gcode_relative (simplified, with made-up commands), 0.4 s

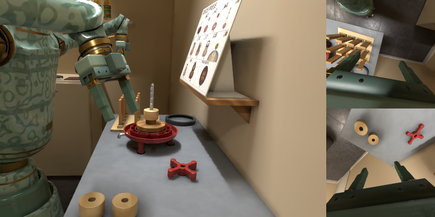R 449 -363 232, 40 -26 -88, 55 83 0, 76. L 388 425 276, 0 0 -100, 0 100 0, 110. Base. Camera 485 -851 362, 10 96 -24, 99 -10 4

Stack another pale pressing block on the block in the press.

T1 G91 G1 X-1.4 Y-10.6 Z-91.0 A0.7 B0.7 C-0.3 S75.8
